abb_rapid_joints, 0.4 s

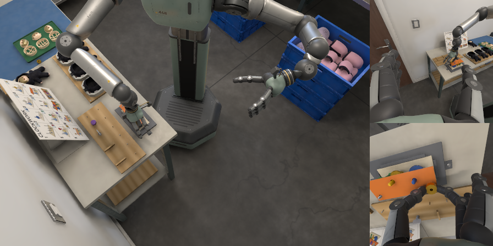R joints 76 29 -103 96 -72 -15 110, 478 -128 884, 1 -1 -100, 69 73 0, 18, tips 0 -19 144, 23 85 142, 0 17 146, -23 80 144. L joints -30 59 57 121 -62 39 145, 438 345 1270, 52 -82 -25, -86 -51 -10, 126, tips 0 76 145, 23 -74 147, 0 -74 147, -23 -74 147. Torso joints 858. Base. Camera 1005 275 2175, -41 -12 -91, -25 97 -1
T_ROB_R: MoveAbsJ [75.7,28.6,-102.8,96.3,-71.9,-15.4,110.1], vmax, fine, tool0;
T_ROB_R: g_MoveTo 17.9;
T_ROB_R: Set_thumb [0.0,-18.6,144.3];
T_ROB_R: Set_index [23.0,85.0,142.0];
T_ROB_R: Set_middle [0.0,17.0,146.0];
T_ROB_R: Set_ring [-23.0,80.2,144.3];
T_ROB_L: MoveAbsJ [-30.3,58.6,56.9,121.3,-62.2,38.6,145.2], vmax, fine, tool0;
T_ROB_L: g_MoveTo 126.1;
T_ROB_L: Set_thumb [0.0,75.7,144.9];
T_ROB_L: Set_index [23.0,-74.1,146.5];
T_ROB_L: Set_middle [0.0,-74.1,146.5];
T_ROB_L: Set_ring [-23.0,-74.1,146.5];
Set_torso [857.6];
Set_base [0.0,0.0,0.0];

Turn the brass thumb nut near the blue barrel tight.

T_ROB_R: MoveAbsJ [75.2,28.5,-102.0,95.9,-72.7,-15.5,114.9], vmax, fine, tool0;
T_ROB_R: g_MoveTo 20.5;
T_ROB_R: Set_thumb [0.0,-20.8,144.4];
T_ROB_R: Set_index [23.0,88.2,140.2];
T_ROB_R: Set_middle [0.0,18.3,145.1];
T_ROB_R: Set_ring [-23.0,85.2,142.3];
